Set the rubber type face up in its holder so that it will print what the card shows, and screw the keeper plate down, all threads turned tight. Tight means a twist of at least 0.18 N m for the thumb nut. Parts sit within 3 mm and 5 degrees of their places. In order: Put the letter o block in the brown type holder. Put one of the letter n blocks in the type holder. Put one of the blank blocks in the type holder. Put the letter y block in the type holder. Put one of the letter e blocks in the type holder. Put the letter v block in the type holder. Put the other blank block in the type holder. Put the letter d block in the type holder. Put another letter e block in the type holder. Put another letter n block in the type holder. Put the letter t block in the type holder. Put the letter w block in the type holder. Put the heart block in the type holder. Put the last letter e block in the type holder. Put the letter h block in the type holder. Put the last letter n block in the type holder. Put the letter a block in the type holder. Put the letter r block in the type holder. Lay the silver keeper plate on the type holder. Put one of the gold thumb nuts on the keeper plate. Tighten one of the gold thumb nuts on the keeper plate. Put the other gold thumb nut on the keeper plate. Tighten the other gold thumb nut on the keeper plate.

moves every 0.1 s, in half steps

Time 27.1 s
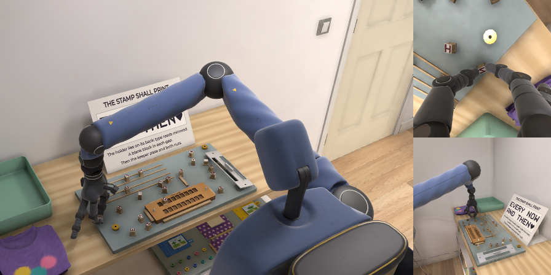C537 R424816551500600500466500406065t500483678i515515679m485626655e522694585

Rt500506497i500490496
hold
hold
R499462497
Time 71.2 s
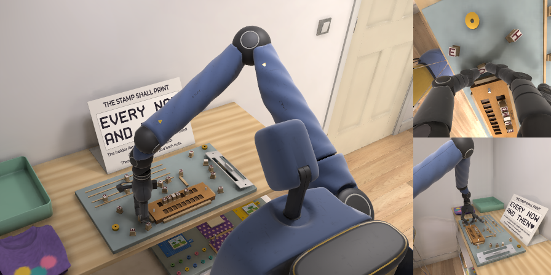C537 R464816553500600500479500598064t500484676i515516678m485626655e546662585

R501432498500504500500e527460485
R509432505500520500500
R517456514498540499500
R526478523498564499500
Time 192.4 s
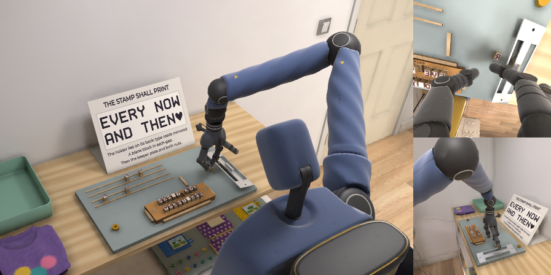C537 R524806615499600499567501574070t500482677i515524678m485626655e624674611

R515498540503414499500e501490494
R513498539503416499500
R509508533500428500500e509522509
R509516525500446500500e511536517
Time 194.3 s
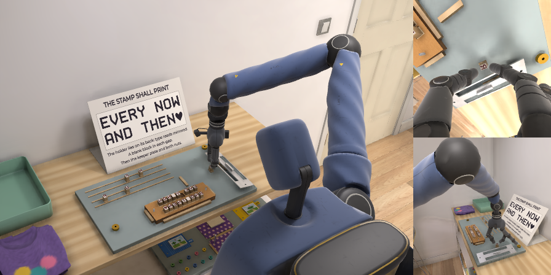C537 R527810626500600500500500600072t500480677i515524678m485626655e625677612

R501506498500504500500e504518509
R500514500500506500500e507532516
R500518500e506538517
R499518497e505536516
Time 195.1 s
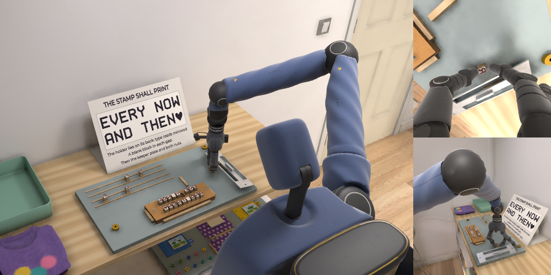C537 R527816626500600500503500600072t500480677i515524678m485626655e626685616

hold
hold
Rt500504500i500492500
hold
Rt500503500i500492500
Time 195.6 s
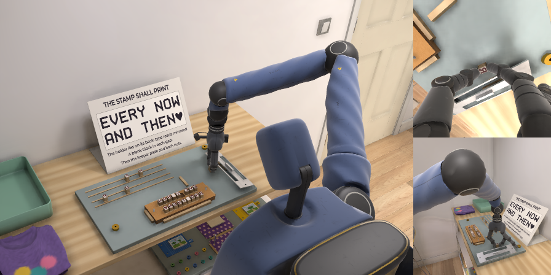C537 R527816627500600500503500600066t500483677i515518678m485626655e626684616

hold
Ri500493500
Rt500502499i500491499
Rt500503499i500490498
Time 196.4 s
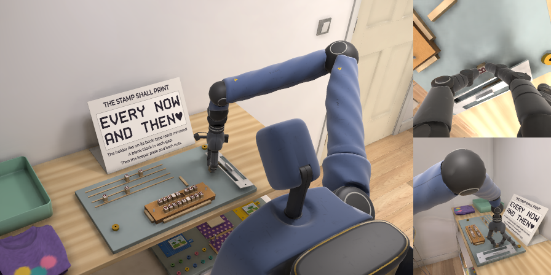C537 R527816626500600500503500600065t500484676i515515679m485626655e626684616

hold
R499462497
R497430496
R490430485
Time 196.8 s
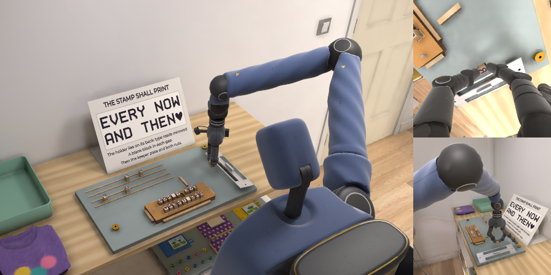C537 R527809627500600500503500600064t500485676i515517679m485626655e628681614

R482456470
R467478448
R452490426500498500500e455490498
R446496415e445490497
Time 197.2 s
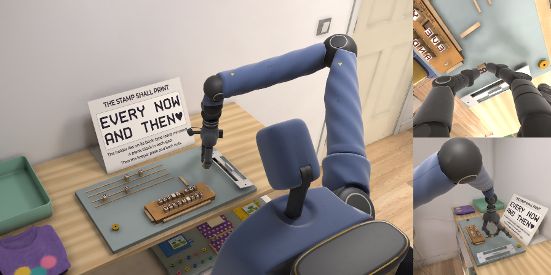C537 R519803614500600500502500600064t500485676i515517679m485626655e622677613

R447498414500498500500e442492498
R449498415500498500500e441496499
R448498416e439496498
R446498415499498502500
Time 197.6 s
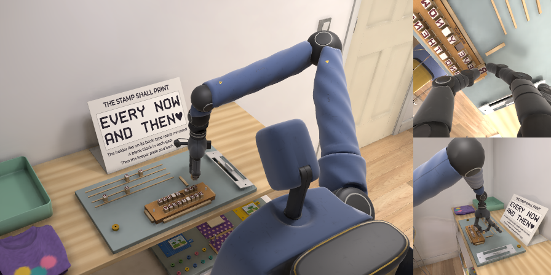C537 R508803597500600501501499600064t500485676i515517679m485626655e609674611

R448498416499496502500
R458498431
R468500450
R483508472
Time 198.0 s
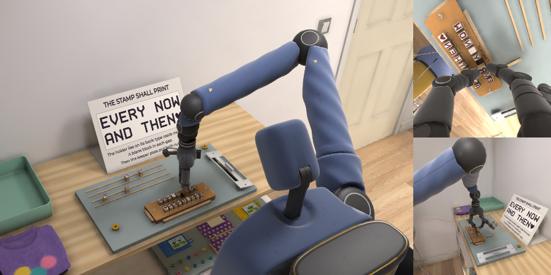C537 R500804584500600501499499600064t500485676i515517679m485626655e597674610

R495514488
R500510496
R501502498
hold
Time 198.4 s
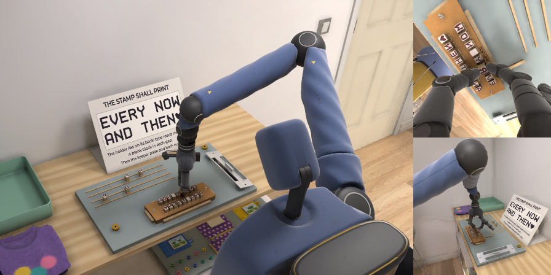C537 R500806583500600500499500600064t500485676i515517679m485626655e596675611

hold
hold
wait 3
R501506494511494509500e504496497
R503514490520488513500
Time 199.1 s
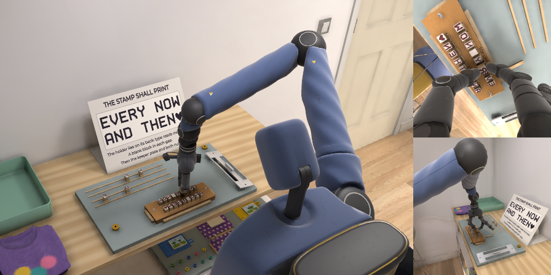C537 R500807583497600503498497600064t500485676i515517679m485626655e596675611

R503514490517490511500
R500514496
R500514500
R498510499
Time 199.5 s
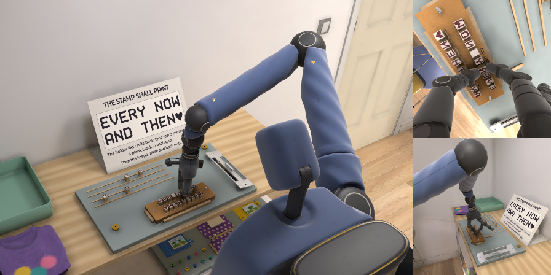C537 R500811583492599510494490599064t500485676i515517679m485626655e596676611

R499504497
R500500496
R500502496
R499502497
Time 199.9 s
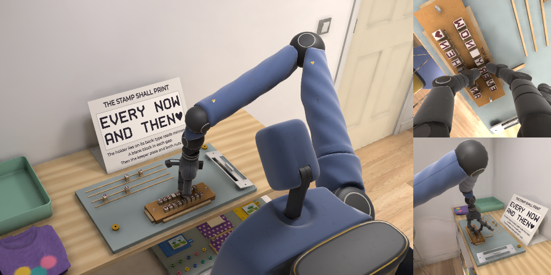C537 R500812583492599510494490599064t500485676i515517679m485626655e595676611

R498502499
R499502497
hold
hold
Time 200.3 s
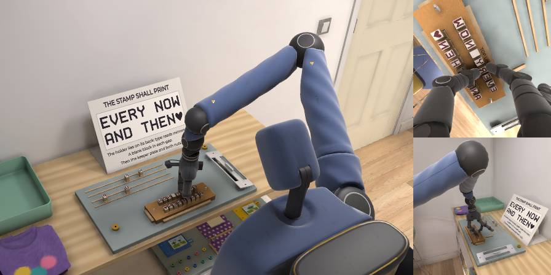C537 R500812583492599510494490599064t500485676i515517679m485626655e595677612

hold
hold
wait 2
Rt500494501i500508500
Rt500492501i500507499
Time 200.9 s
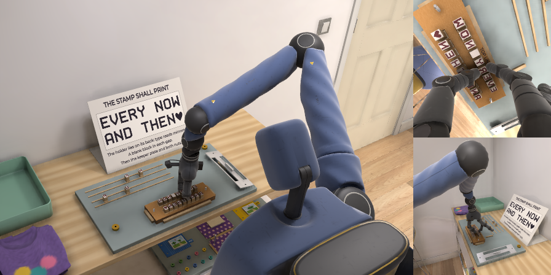C537 R500812583492599510494490599065t500485676i515518679m485626655e595677612

Rt500489501i500507499
Rt500489502i500504500
Rt500491502i500501501
R500500496t500494503i500499501
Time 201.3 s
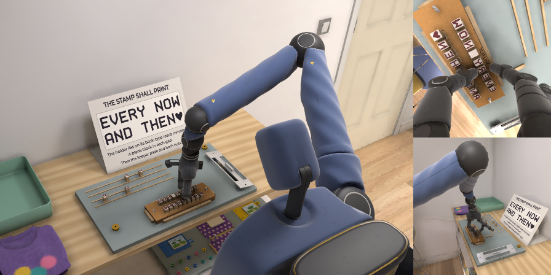C537 R500812583492599510494490599074t500479676i515525678m485626655e595677612

Rt500497504
Rt500504501
Rt500508500i500499500
Rt500511497
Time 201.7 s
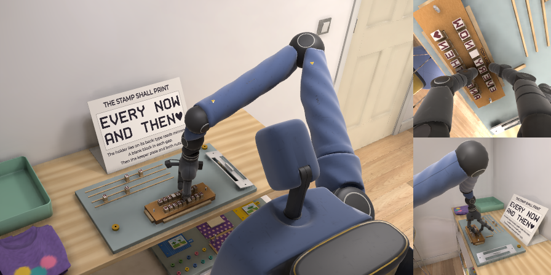C537 R500812583492599510494490599072t500481678i515523679m485626655e595677612

Rt500511495
Rt500502498
R499496497t500494500
R499486497t500488501i500498499
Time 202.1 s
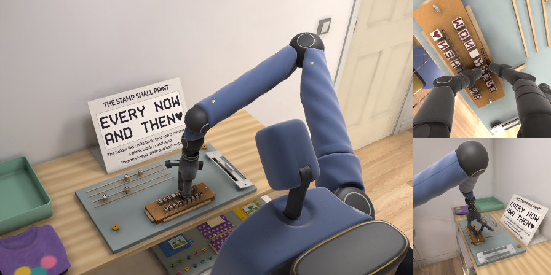C537 R500812583492599510494490599066t500486676i515523679m485626655e595677612

R499474497t500491501i500499499
R499462497t500498501i500501500
R501460498t500503501i500502500
R501474498t500504500
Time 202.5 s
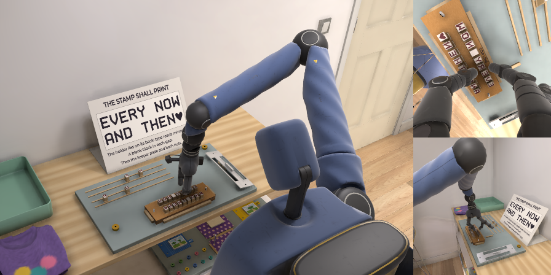C537 R500806583492599510494489599073t500480677i515523679m485626655e597673610

R498490499
hold
hold
hold
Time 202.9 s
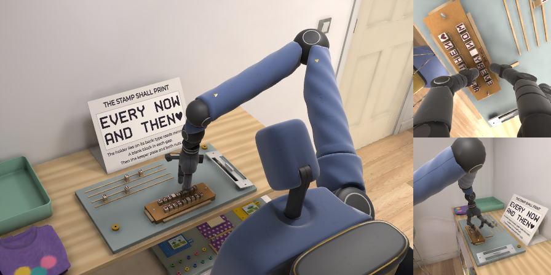C537 R500805583492599510494490599071t500482677i515524679m485626655e598673610

hold
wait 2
R507498504499514502500t500481494i500514487m500456523
R516498513498530504500t500482487i500512483m500452522e530508507
R525498525496548507500t500485485m500462515e544512511
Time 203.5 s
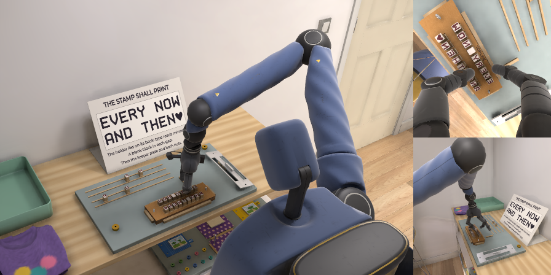C537 R501805584492599510504491599071t500469671i515531668m485593675e600673610

R531498531495558509500t500492493m500481503
R533498532495564509500t500496498i500502499m500486501
R533498532493564508500m500487500
R532498534492564507500t500499500m500488500e556522510
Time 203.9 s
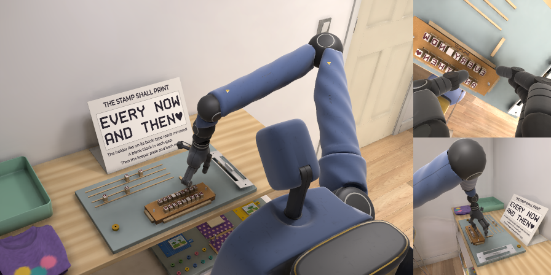C537 R507805591490599510543496590069t500462663i515536662m485572678e612678613

R534498534490564506500m500488500
R533498532490562506500t500500499m500487500
R533498532488562505500t500500501m500488500
R532498534488564505500t500496507m500488500e558528507
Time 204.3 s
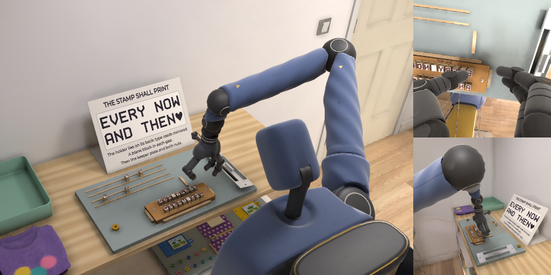C537 R515805599489599506583506556061t500462663i515536662m485555678e625683615

R533498536486564504500m500488494e560524503
R534498534486562504500t500497504m500488489
R532496533484562505500t500500499m500491490
R532498533484562505500t500506497i500497499m500499503
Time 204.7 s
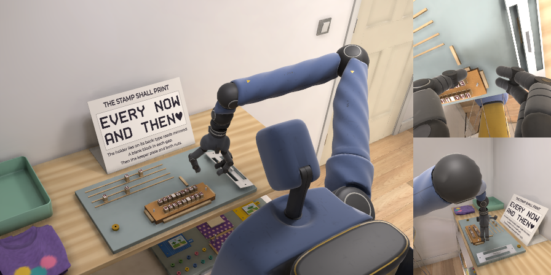C537 R522805607487599500598513511057t500458669i515536662m485539668e637688615

R534498534482562504500t500502497i500499500m500500498e564532499
R534498534480560503500t500504493i500501500m500496493
R534496534480560503500t500505498i500497499m500495497
R534500534478560502500t500499500i500501500m500499496
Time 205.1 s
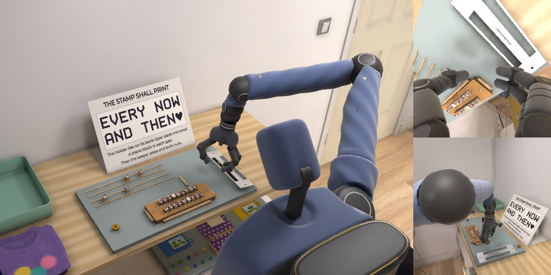C537 R530805615482598493592514465049t500463663i515535662m485536665e651695615

R534498534476560503500t500500499i500501500m500501500
R534498534476560503500t500503499i500498499m500497498e560536490
R534500533477560501500t500499498i500501500m500500497
R533502532475558500500t500499498
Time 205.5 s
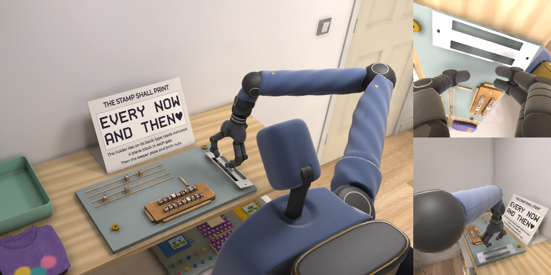C537 R537805622476596485567505426047t500465662i515534661m485534664e663703613

R532510534474556502500i500502501
R527522529477548501500m500501500
R522532519484536500500
R510522510491520500500
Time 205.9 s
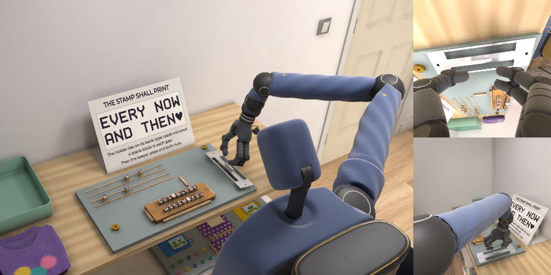C537 R543810629469592479537491408050t500463660i515536662m485536662e672712611

R502506501497506501500
hold
hold
hold
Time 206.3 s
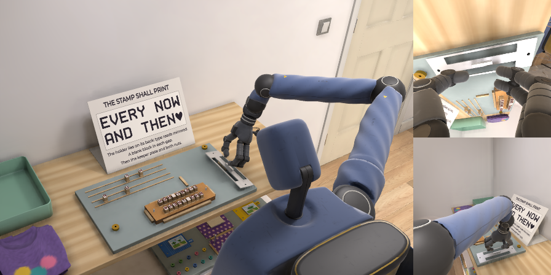C537 R543811629468592478535490407050t500463660i515536662m485536662e673713611

hold
hold
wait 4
R495508497e496502503
R491520495503500499500e493504505
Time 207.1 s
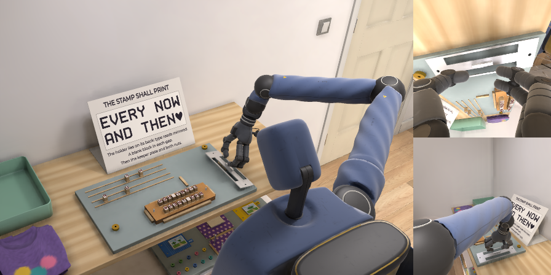C537 R542812629468592478535490407050t500463660i515536662m485536662e673713611

R493524496e493508505
R497520496e498510504
R499516497
R499510497
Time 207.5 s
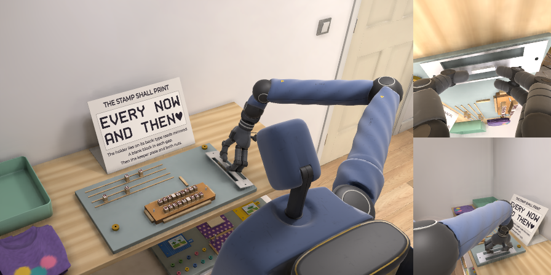C537 R542817629468592479535491407050t500463660i515536662m485536662e671714612

hold
R499498497
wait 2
Rt500509498i500492498m500491498
Rt500502499i500499500m500499500
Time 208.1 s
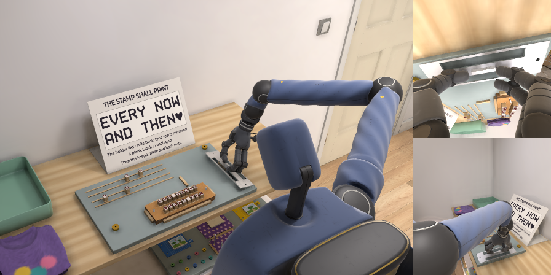C537 R542818629468592479535491407047t500465660i515534662m485534662e671714612

Rt500502499i500499500m500499500
Rt500505498i500495498m500496498
Rt500506498
Rt500506498i500494498m500495498
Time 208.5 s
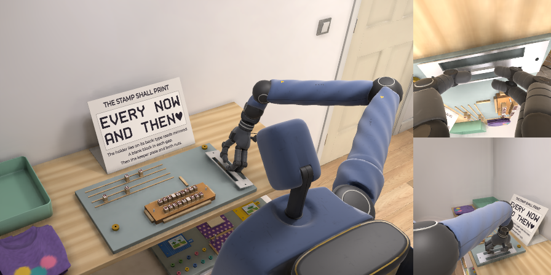C537 R542817629468592479535491407040t500468659i515532661m485529660e671714612

Rm500497499
Rt500506498i500493498
hold
R499496497t500507497m500498499
R499490497
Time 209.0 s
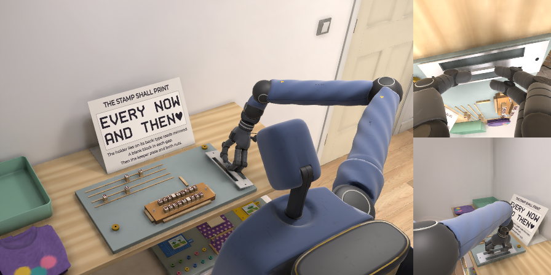C537 R542817629468592479535491407038t500468659i515532661m485526659e671714612

R499480497503500495500t500508497i500491497m500498499
R496464495510500485500
R494454494515500476500t500508497i500489496m500498500
R491452495516500475500
